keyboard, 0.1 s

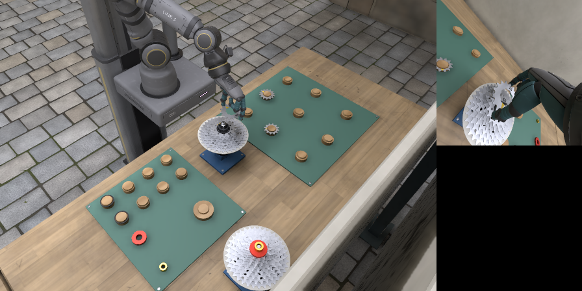R 47 703 730, -5 100 -3, 67 1 -74, 44, tips 13 0 105, 12 77 106, 5 37 58. Base. Camera 892, 1 77 64, 100 -1 0

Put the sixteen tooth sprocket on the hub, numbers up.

> a4 f6 s4 k1 q1 x15
